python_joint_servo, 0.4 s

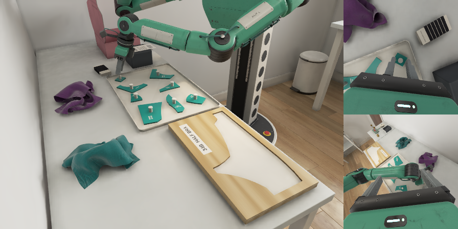R joints 64 49 -21 132 -99 94 32, 501 -208 382, 60 49 -64, 59 -81 -7, 110. L joints 65 -15 -66 62 -131 83 14, 621 -255 53, 20 -27 -94, -80 -60 1, 30. Torso joints 563. Base. Camera 1219 616 501, -60 -57 -56, -67 74 -3
right.servo_j([1.110, 0.861, -0.363, 2.296, -1.727, 1.644, 0.563])
right.gripper.move(0.110)
left.servo_j([1.127, -0.253, -1.159, 1.079, -2.289, 1.447, 0.240])
left.gripper.move(0.030)
torso.move(0.563)
base.move(0.000, 0.000, 0.000)

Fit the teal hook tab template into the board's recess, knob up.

left.servo_j([1.108, -0.253, -1.175, 1.061, -2.296, 1.417, 0.233])
left.gripper.move(0.027)
